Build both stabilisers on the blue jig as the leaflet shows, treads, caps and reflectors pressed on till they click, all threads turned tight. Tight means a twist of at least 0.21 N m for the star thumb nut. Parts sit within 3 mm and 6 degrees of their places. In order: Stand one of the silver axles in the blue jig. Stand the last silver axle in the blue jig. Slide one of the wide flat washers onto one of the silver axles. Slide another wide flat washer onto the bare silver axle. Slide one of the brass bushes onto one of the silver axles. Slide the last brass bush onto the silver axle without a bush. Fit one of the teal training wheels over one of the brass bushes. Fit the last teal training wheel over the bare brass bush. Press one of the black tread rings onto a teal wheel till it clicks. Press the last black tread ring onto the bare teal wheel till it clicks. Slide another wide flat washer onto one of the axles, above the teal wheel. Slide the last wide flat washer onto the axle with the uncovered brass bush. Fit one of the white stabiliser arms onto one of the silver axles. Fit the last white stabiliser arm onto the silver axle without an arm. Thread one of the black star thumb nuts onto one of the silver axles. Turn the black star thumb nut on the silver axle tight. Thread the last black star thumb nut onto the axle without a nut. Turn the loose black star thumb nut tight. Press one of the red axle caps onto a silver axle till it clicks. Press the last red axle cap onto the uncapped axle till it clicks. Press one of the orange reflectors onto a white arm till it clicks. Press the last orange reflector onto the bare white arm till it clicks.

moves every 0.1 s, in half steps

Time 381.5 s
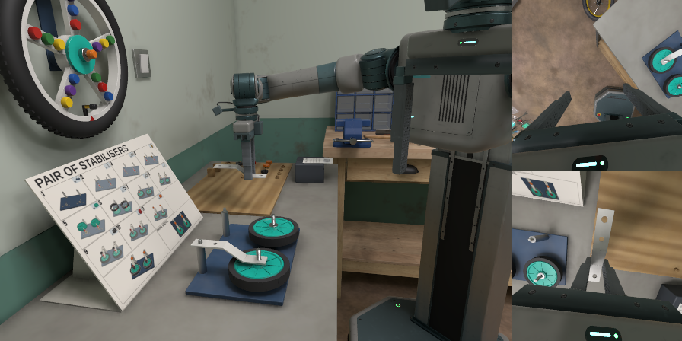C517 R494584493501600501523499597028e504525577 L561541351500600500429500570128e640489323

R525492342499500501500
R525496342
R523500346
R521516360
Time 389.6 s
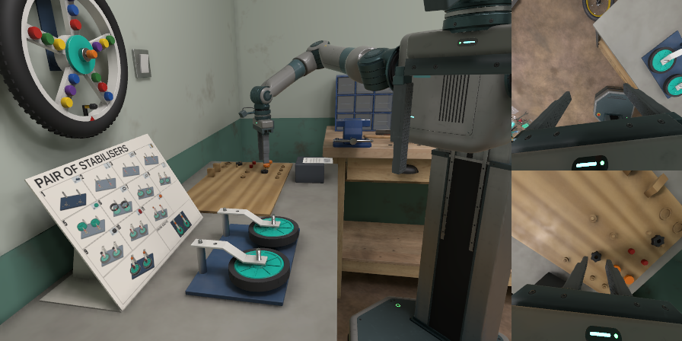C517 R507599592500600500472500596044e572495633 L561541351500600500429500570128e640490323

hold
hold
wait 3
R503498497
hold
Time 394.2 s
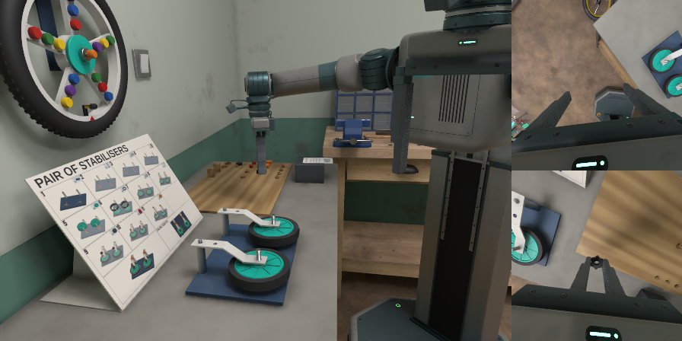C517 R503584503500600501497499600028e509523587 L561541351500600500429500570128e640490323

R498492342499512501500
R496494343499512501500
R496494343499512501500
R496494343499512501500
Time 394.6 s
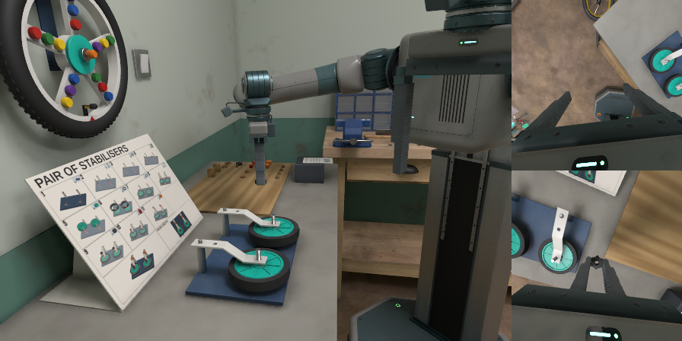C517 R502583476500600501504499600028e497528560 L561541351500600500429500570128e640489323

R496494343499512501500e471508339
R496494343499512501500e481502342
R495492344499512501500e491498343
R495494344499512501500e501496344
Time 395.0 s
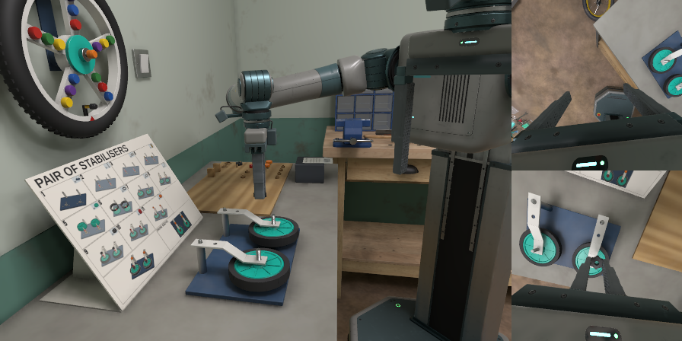C517 R501582449500600501512499599028e493529532 L562541351500600500429500570128e640489323

R495494344499512501500e511496345
R494498343496512502500e519492348
R492504347496512502500
R493518364497512503500
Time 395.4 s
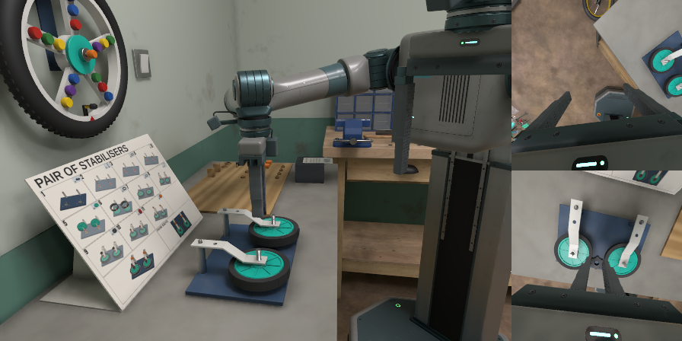C517 R500582422501600501519499598028e496528505 L562541351500600500429500570128e640489323

R496534388497510503500
R498544428
R498542463
R497530489
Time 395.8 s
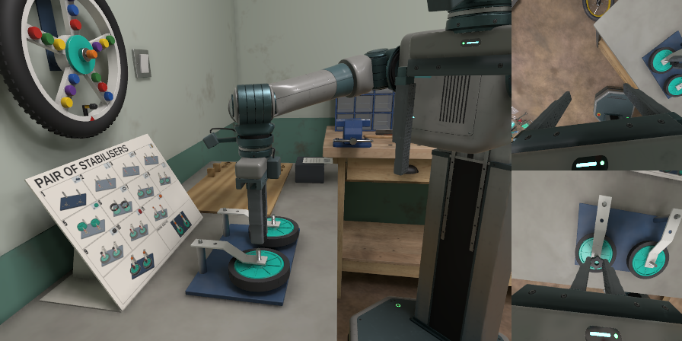C517 R499589406500600501523499597028e501530491 L562541350500600500429500570128e640489323

hold
hold
hold
hold
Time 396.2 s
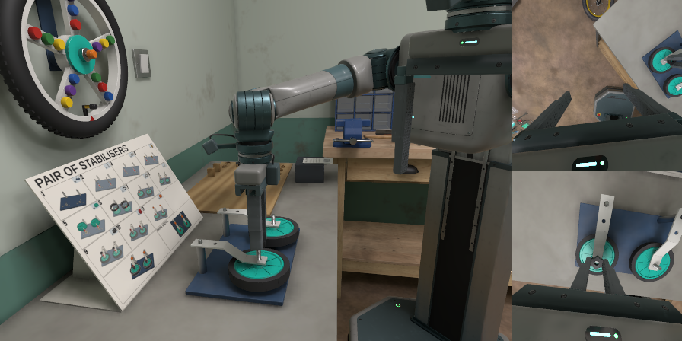C517 R499591406500600500523500597028e501531491 L562541351500600500429500570128e641489323

hold
hold
R499498507
hold
hold
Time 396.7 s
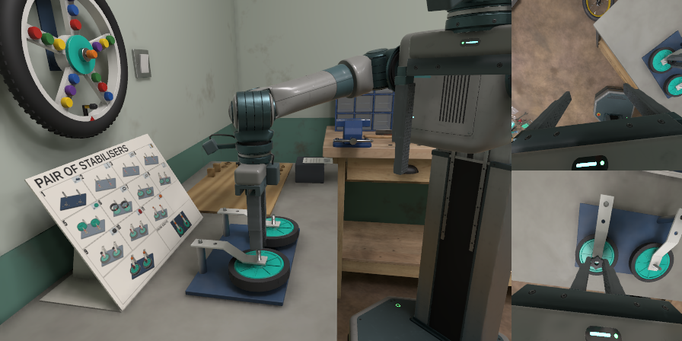C517 R499591406500600500523500597028e501531491 L562541351500600500429500570128e641489323

R502498504
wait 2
R500500503
R500504503
R501508501
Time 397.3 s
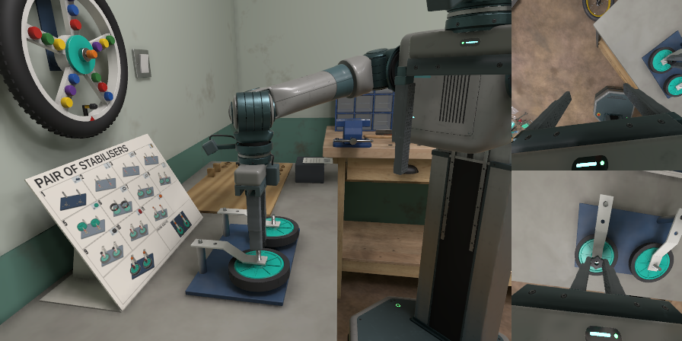C517 R499591406500600500523500597028e501531491 L562541351500600500429500570128e640489323

R501510501
R501512501
R500510503
R500510503
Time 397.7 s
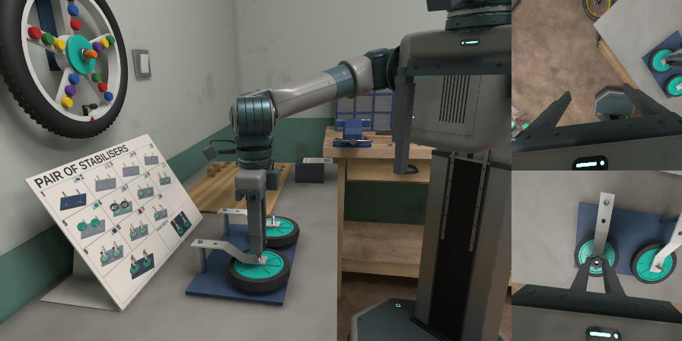C517 R499593406500600500523500597028e501533491 L562541350500600500429500570128e640489323

R500510503
R500510503
R501510501
R501510501
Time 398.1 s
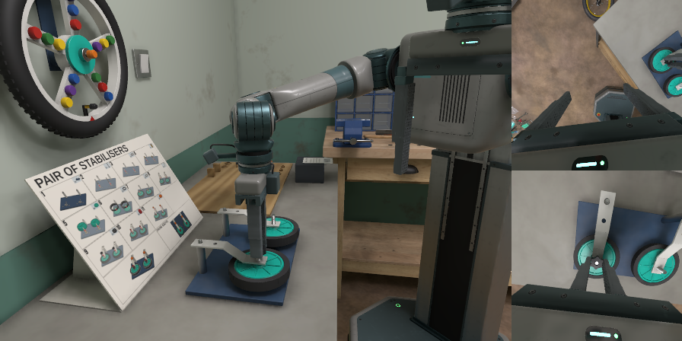C517 R499595406500600500523500597028e501534491 L562541351500600500429500570128e640489323

R501510501
R500510503
R502510504
R502508504
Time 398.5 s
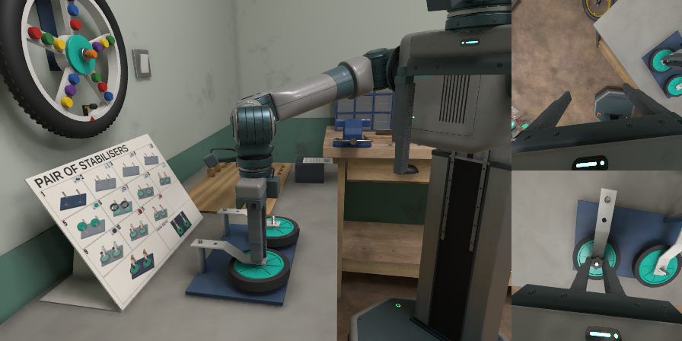C517 R499597406500600500523500597028e502535491 L562541351500600500429500570128e640489323

R500498503
hold
hold
hold
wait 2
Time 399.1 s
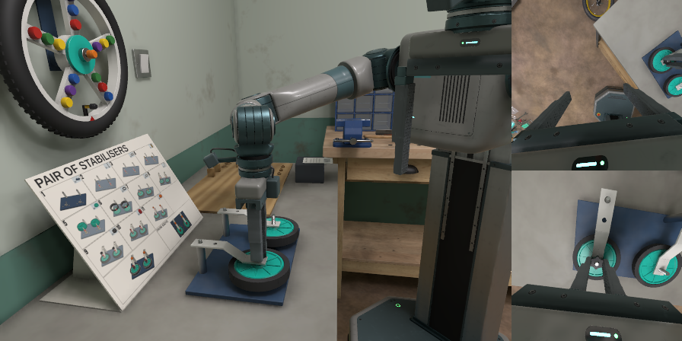C517 R499597406500600500523500597028e502535491 L562541351500600500429500570128e640489323

R500498503500540500500
R500500503500582500500
R500500503500612500500
R500500503499616501500e507518495
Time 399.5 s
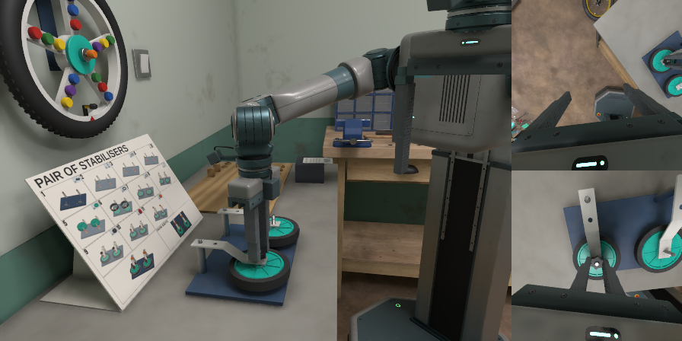C517 R499597406500600500549500587028e502537491 L562541351500600500429500570128e640489323

R500500503499598501500
R500500503500572500500
R500500503500542500500
hold
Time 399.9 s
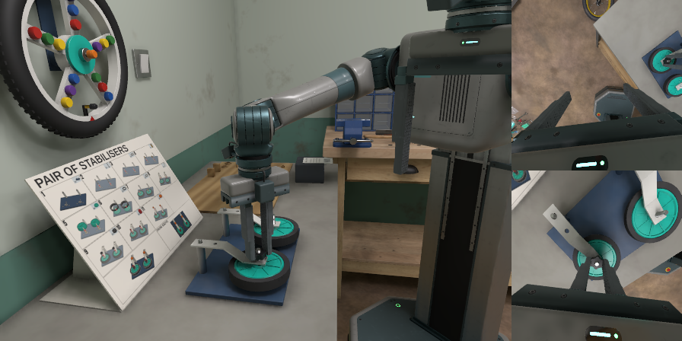C517 R499597406500600500588500547028e503539491 L562541351500600500429500570128e640489323

hold
hold
hold
R502500504500498500514
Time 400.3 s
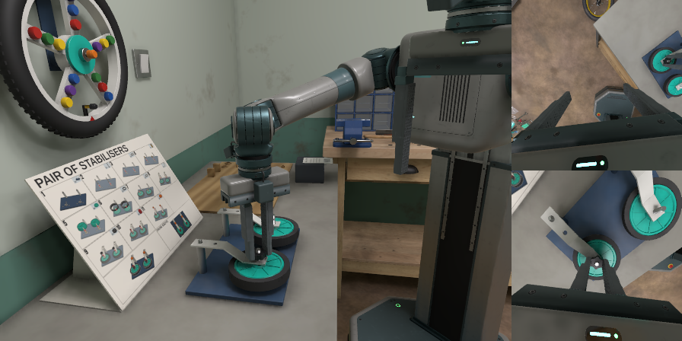C517 R499597406500600500590500544028e503539491 L562541351500600500429500570128e640489323

hold
R500498503
hold
R501496501500474500500
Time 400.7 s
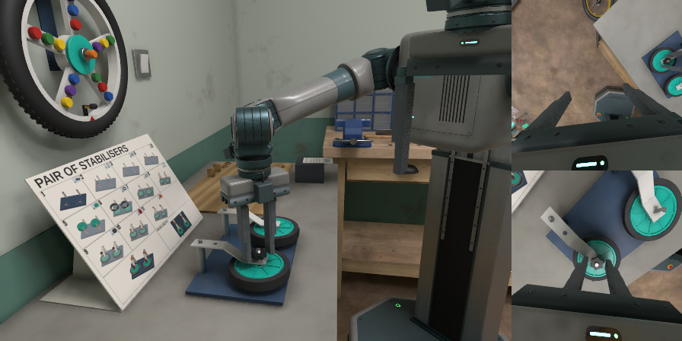C517 R498598406500600500589500545042e503540491 L562541351500600500429500570128e640489323

R501496501500430500500
R501498501500390500500
R500498503500368500500e493474499
R502498504500360500500
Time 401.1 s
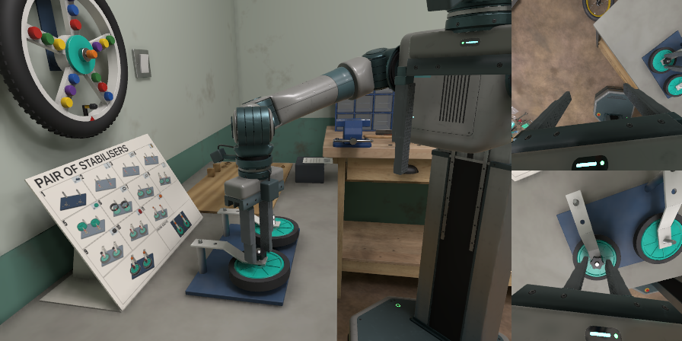C517 R498597406500600500563500578042e502537491 L562541351500600500429500570128e641489323

R500498503500358500500
R500496503500356500500
R500498503500356500500
R500498503500356500500e497482497
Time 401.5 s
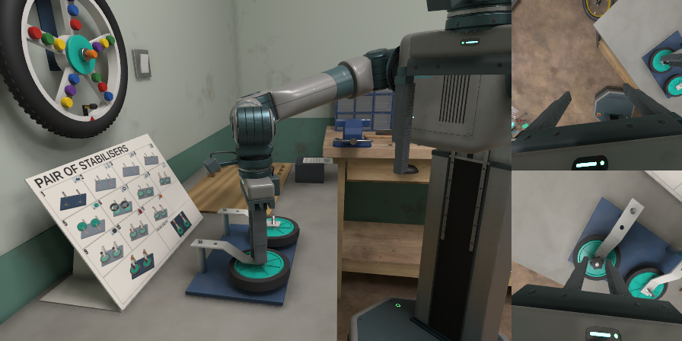C517 R498597406500600500473500596042e501534491 L562541351500600500429500570128e641489323

R502498504500358500500
R500498503500358500500
R502498504500358500500e497482497
R501498501500358500500
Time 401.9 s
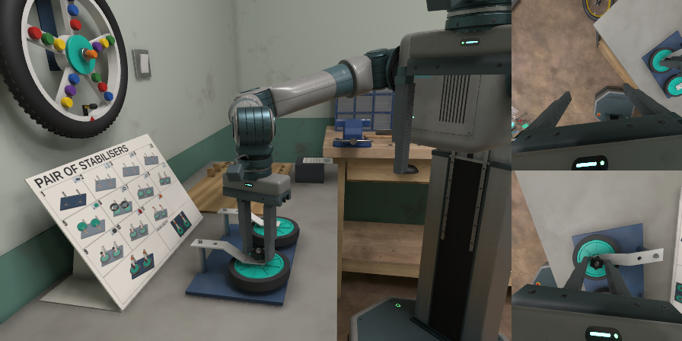C517 R498598406500600500410500544042e500531492 L562541351500600500429500570128e640489323

R501496501500358500500
R500498503500356500500
R502498504500356500500e498484496
R500498503500358500500
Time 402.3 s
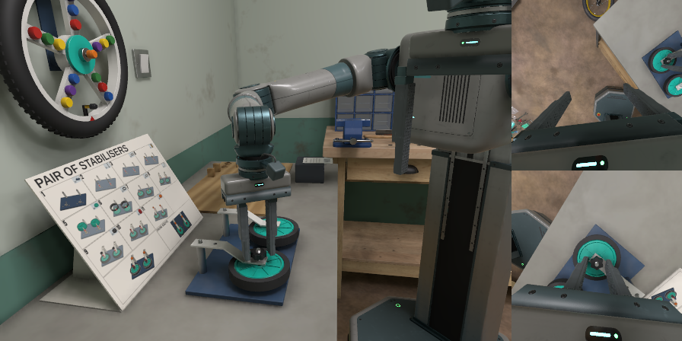C517 R499597406500600500404500471042e500528492 L562541351500600500429500570128e640489323

R500498503500358500500
R501498501500358500500
R503498503500374500500
R501498501500400500500
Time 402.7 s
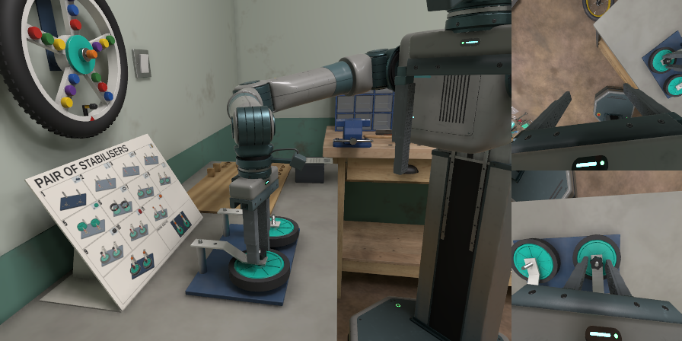C517 R499597406500600500466500406042e500526491 L562541351500600500429500570128e641489323

R500498503500436500500
R500498503500468500460
R500498503500488500460
R500498503500498500463
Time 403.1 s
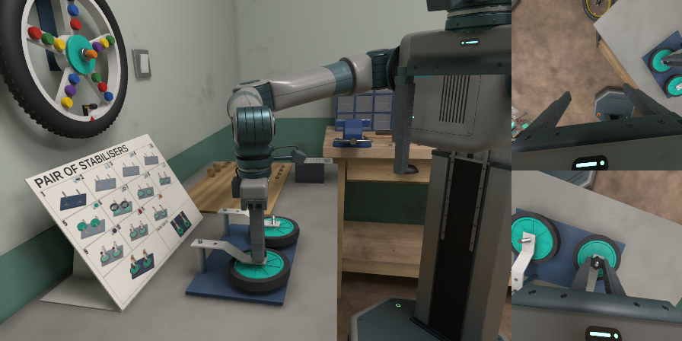C517 R499597406500600500494500400029e500526491 L562541351500600500429500570128e641489323

hold
hold
R500498503499530501500e500494497
R500498503499574501500
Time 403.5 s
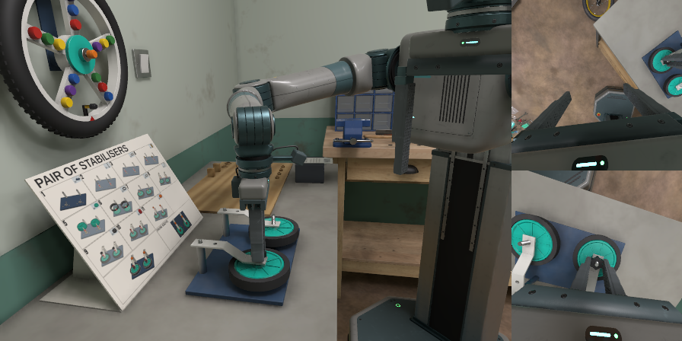C517 R499597406500600500490500400029e500526491 L562541351500600500429500570128e641489323

R500498503499614501500
R500498503500634500500
R500498503500642500500
R500498503500642500500e504512496
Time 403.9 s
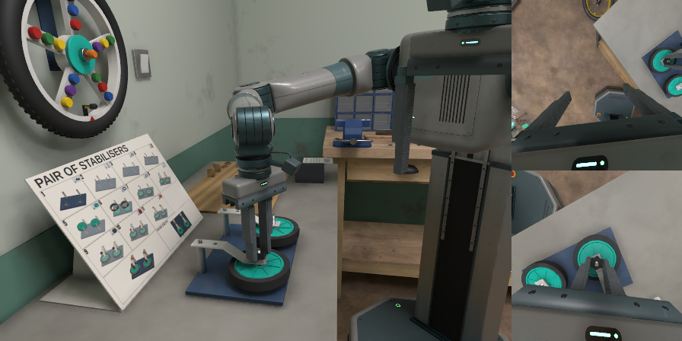C517 R498598406500600500420500440029e500527492 L562541350500600500429500570128e641489323

R500498503500642500500
R500498503500642500500
R500498503500644500500
R501498501500644500500e505516494
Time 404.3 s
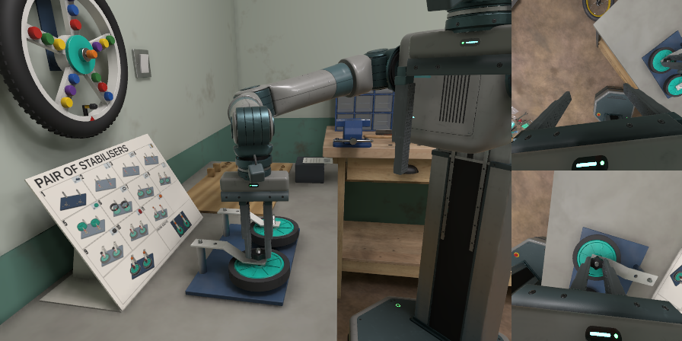C517 R498598406500600500402500520029e500530492 L562541351500600500429500570128e640489323

R503498503500644500500
R503498503500642500500
R502498504500642500500e504514496
R502498504500642500500
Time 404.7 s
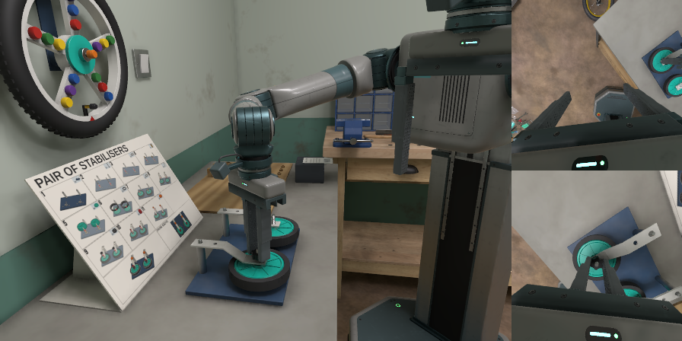C517 R498598406500600500451500587029e501532492 L562541351500600500429500570128e640489323

R502498504500644500500
R501498501500644500500
R501498501500644500500e508520494
R501498501500642500500
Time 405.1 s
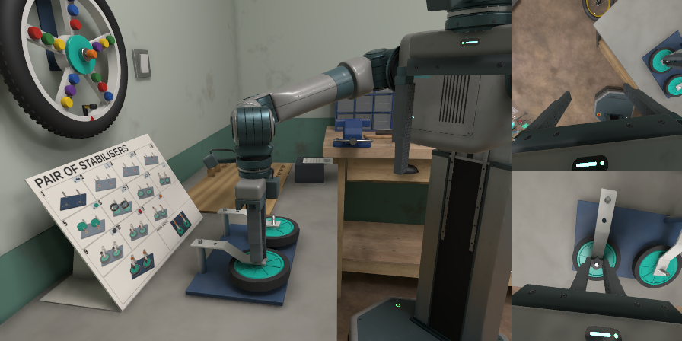C517 R498598406500600500533500594029e502535491 L562541351500600500429500570128e641489323

R501498501500642500500
R503498503500624500500
R503498503499596501500e506514497
R503498503499560501500
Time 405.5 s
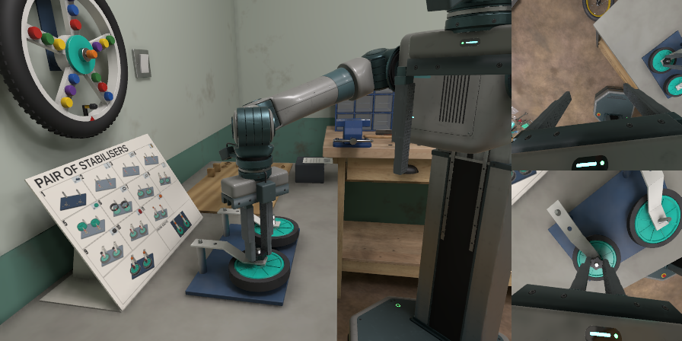C517 R498598406500600501583500556029e503539491 L562541350500600500429500570128e641489323

R500498503499530499500
hold
hold
hold
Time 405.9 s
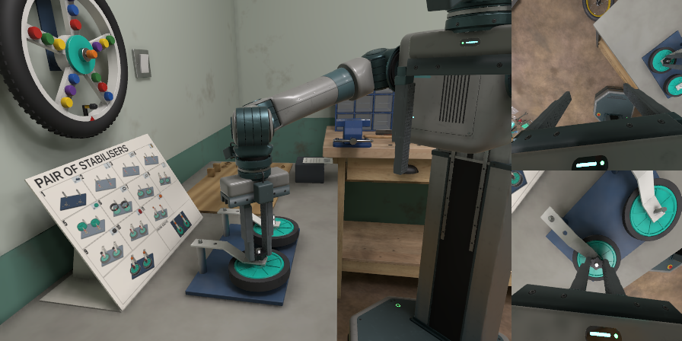C517 R498598406500600500589500545029e503539491 L562541351500600500429500570128e641489323

R501498501500500500514
hold
hold
hold
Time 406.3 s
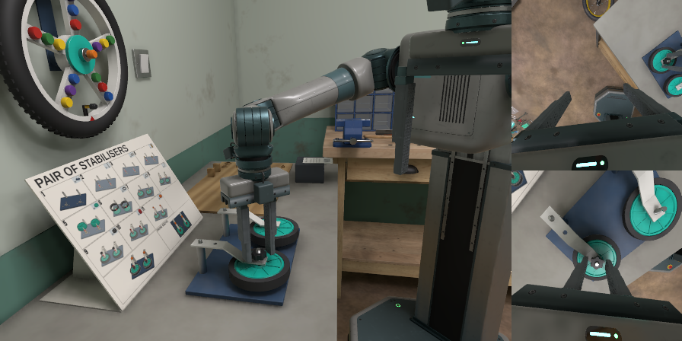C517 R498598406500600500589500545043e503539491 L562541350500600500429500570128e641489323

R502498504499486501500
R502498504500444500500
R500498503500400500500
R500498503500372500500
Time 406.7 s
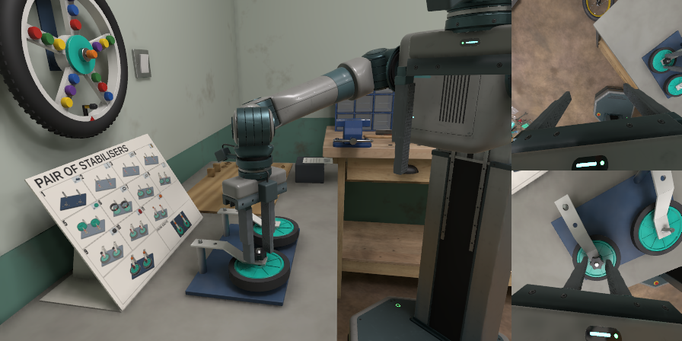C517 R498598406500600500574500567043e503538491 L562541351500600500429500570128e640489323

R501498501500362500500e494476500
R503498503500358500500
R500496503500356500500
R500498503500356500500
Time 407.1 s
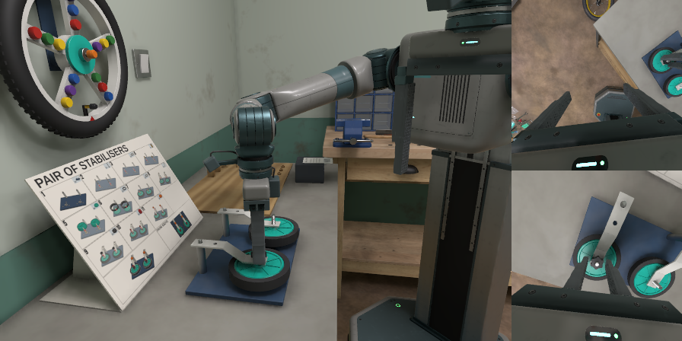C517 R499598406500600500490500599043e501534491 L562541351500600500429500570128e640489323

R500498503500358500500e496478499
R500498503500358500500
R500496503501358499500
R502498504501358499500
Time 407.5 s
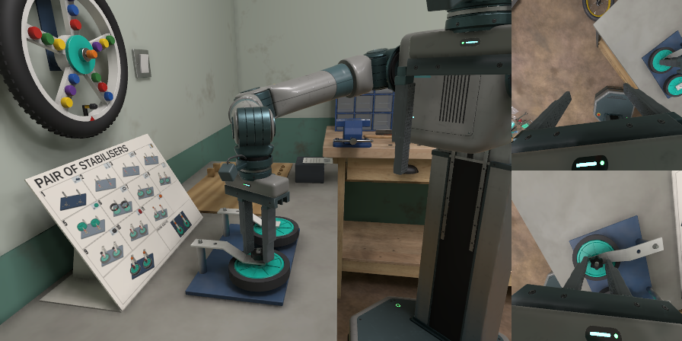C517 R498598406500600500419500558043e500531492 L562541351500600500429500570128e640489323

R501498501500358500500
R500498503500356500500e498484496
R500498503500356500500
R500496503500358500500
